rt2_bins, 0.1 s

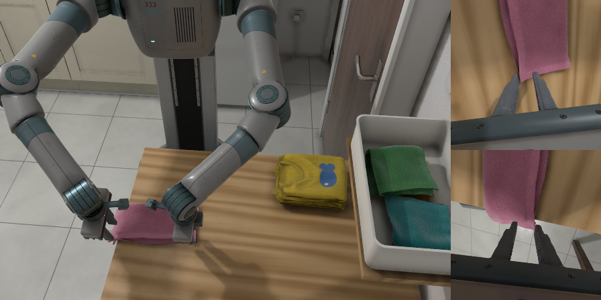R 662 -160 48, -27 2 -96, 96 -7 -27, 36. L 671 74 45, -26 2 -96, -96 7 27, 30. Base. Camera 1388 198 1184, -68 -2 -74, -2 100 -1

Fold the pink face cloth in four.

0 128 126 136 128 123 126 175 129 132 136 128 123 128 196 128 128 128
